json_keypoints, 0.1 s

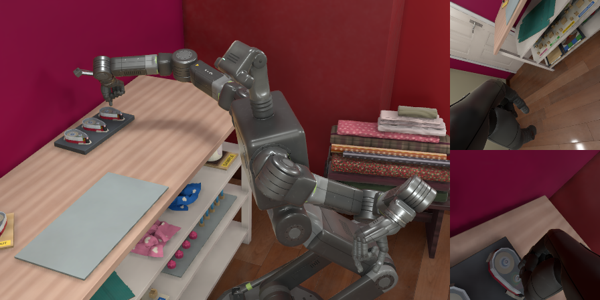R 519 -655 899, 0 0 -100, -22 -98 0, 0, tips 24 48 81, 17 52 126, 6 43 79, -10 40 67, -24 38 64. L -121 463 921, 11 40 -91, -97 26 0, 12, tips 15 -27 124, 16 -65 126, 7 -44 74, -10 -40 66, -21 -39 59. Base. Camera 401 1533 1941, -13 -85 -51, -99 16 -1
{"right": {"points": [519.1, -654.8, 1018.6, 521.3, -644.8, 898.6, 516.9, -664.3, 898.6], "thumb": [23.7, 48.0, 81.1], "index": [16.6, 52.3, 125.8], "middle": [6.2, 43.4, 78.6], "ring": [-10.4, 40.0, 67.0], "little": [-23.5, 38.3, 63.8]}, "left": {"points": [-133.7, 415.6, 1030.9, -136.5, 467.2, 921.4, -105.7, 459.0, 921.4], "thumb": [14.7, -27.5, 124.2], "index": [15.7, -65.1, 125.9], "middle": [6.7, -43.7, 73.8], "ring": [-9.7, -40.1, 65.8], "little": [-21.4, -38.9, 59.3]}, "base": [0.0, 0.0, 0.000]}

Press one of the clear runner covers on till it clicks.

{"right": {"points": [519.0, -655.1, 1015.4, 521.3, -645.2, 895.4, 516.9, -664.7, 895.4], "thumb": [21.1, 44.5, 80.3], "index": [17.1, 48.2, 124.7], "middle": [6.1, 43.3, 74.5], "ring": [-10.4, 39.9, 66.6], "little": [-21.9, 38.4, 59.2]}, "left": {"points": [-133.7, 415.6, 1031.0, -136.5, 467.1, 921.4, -105.7, 458.9, 921.4], "thumb": [14.8, -27.5, 124.1], "index": [15.6, -65.2, 125.9], "middle": [6.6, -43.7, 73.2], "ring": [-9.7, -40.1, 65.9], "little": [-20.8, -39.0, 58.7]}}
